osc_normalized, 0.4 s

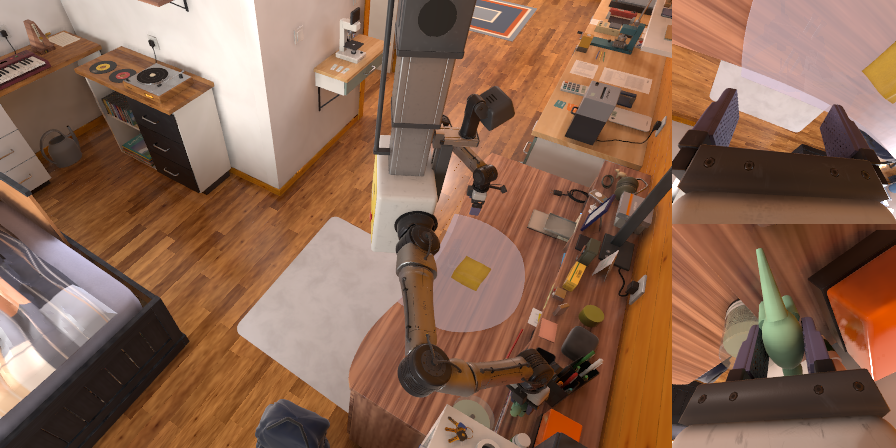R 363 -575 1001, 16 -18 -97, 64 -73 24, 38. L 375 294 914, 0 0 -100, -15 -99 0, 92. Base. Camera -159 -1001 2229, -4 65 -76, 100 7 1

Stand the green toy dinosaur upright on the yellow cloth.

[-0.168, 0.082, 0.149, 0.000, 0.000, 0.000, 0.35, 0.000, 0.000, 0.000, 0.000, 0.000, 0.000, -0.97, 0.000, 0.000, 0.000]
